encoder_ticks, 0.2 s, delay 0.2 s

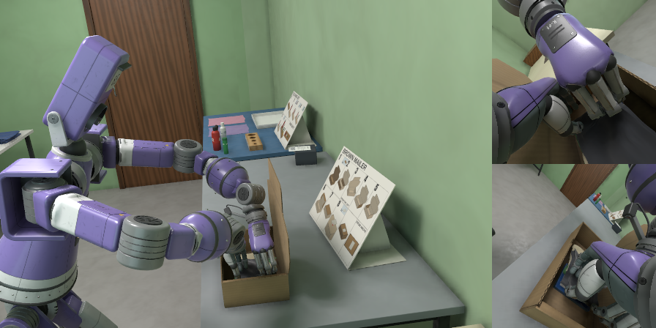R joints 107 42 -107 98 105 -35 -51, 486 -64 67, 14 2 -99, 0 100 2, 27, tips 15 26 124, 21 67 125, 4 68 125, -13 68 121. L joints 103 15 -99 66 110 -42 -54, 565 -62 66, 14 -1 -99, 0 100 -1, 27, tips 15 -26 124, 21 -68 125, 4 -67 125, -13 -68 122. Torso joints 443. Base. Camera 486 -1176 779, 5 94 -33, 99 -8 -9
3267,2530,834,3159,3247,1646,1471,27,15,26,124,21,67,125,4,68,125,-13,68,121,3221,2222,917,2803,3294,1573,1437,27,15,-26,124,21,-68,125,4,-67,125,-13,-68,122,443,0,0,2048

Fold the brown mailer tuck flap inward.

3293,2545,843,3187,3244,1625,1497,26,15,25,125,21,68,125,4,68,125,-13,68,121,3247,2238,922,2837,3288,1559,1467,27,15,-26,124,21,-68,125,4,-67,125,-13,-68,122,443,0,0,2048
